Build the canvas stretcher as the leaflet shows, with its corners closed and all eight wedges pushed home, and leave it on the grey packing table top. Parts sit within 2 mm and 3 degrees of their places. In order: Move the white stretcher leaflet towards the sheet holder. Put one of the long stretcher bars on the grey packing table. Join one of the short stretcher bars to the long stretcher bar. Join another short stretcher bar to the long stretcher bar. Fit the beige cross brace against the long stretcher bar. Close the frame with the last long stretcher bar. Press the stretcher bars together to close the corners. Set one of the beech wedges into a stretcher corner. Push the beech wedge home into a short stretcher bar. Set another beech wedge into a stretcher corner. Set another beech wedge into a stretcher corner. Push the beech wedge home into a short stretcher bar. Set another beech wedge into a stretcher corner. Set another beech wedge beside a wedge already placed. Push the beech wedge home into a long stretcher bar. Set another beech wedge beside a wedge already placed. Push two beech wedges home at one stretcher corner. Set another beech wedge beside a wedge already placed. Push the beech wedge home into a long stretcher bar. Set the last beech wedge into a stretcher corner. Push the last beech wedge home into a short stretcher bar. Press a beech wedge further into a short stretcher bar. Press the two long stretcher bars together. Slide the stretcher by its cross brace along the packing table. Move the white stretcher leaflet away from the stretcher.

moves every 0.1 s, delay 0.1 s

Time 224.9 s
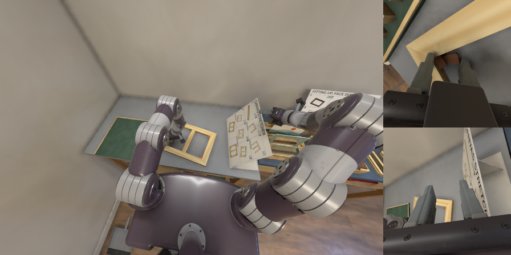C556 R599634367471561573586550492040e583549287 L460716360462591482581542541043e475600344

L492500496
L493500496
L494500496
L495500497
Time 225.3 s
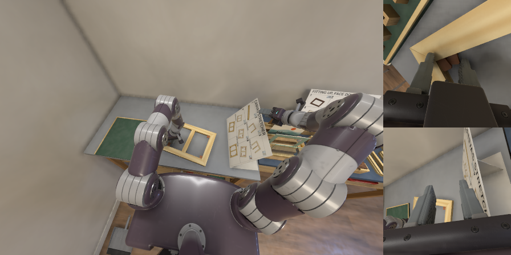C556 R599634367471561574586550492040e583549287 L458716359462591482581542541043e474599344

hold
hold
L502499500
L505498502
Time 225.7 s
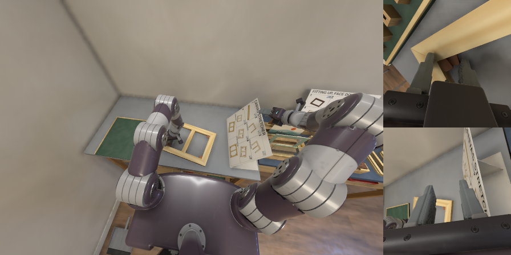C556 R599634367471561573586550492040e583549287 L458716359462591482581542541042e474599344

L507495504
L507493503
L505494501
hold
